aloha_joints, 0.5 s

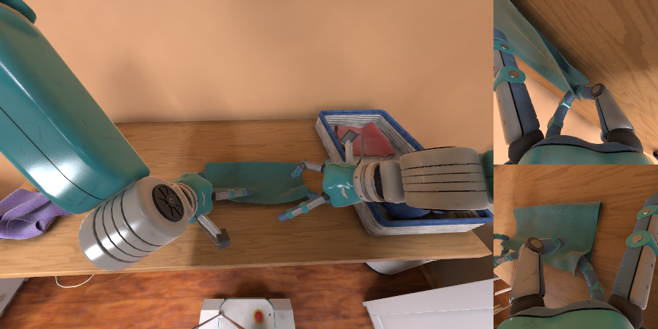R joints 36 49 -82 109 8 -33 -128, 385 -126 26, 46 51 -72, -48 -54 -69, 26, tips 0 -30 123, 98 0 106, 0 9 123, -97 0 107. L joints 78 14 -129 108 -164 76 -32, 371 93 26, 66 -6 -75, -75 -1 -66, 0, tips 0 3 120, 98 0 107, 0 -8 121, -99 0 106. Torso joints 631. Base. Head 0 48. Camera 155 0 354, 67 0 -74, 0 -100 0
[1.360, 0.242, -2.259, 1.884, -2.858, 1.321, -0.557, 0.00, 0.000, 0.003, 0.120, 0.098, 0.000, 0.107, 0.000, -0.008, 0.121, -0.099, 0.000, 0.106, 0.632, 0.852, -1.435, 1.900, 0.138, -0.570, -2.229, 0.20, 0.000, -0.030, 0.123, 0.098, 0.000, 0.106, 0.000, 0.009, 0.123, -0.097, 0.000, 0.107, 0.631, 0.000, 0.000, 0.000, 0.001, 0.838]

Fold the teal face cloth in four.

[1.360, 0.241, -2.259, 1.884, -2.858, 1.321, -0.557, 0.15, 0.000, 0.012, 0.123, 0.099, 0.000, 0.106, 0.000, -0.024, 0.122, -0.099, 0.000, 0.106, 0.632, 0.852, -1.435, 1.899, 0.138, -0.570, -2.229, 0.20, 0.000, -0.029, 0.123, 0.099, 0.000, 0.106, 0.000, 0.010, 0.123, -0.098, 0.000, 0.106, 0.631, 0.000, 0.000, 0.000, 0.002, 0.838]
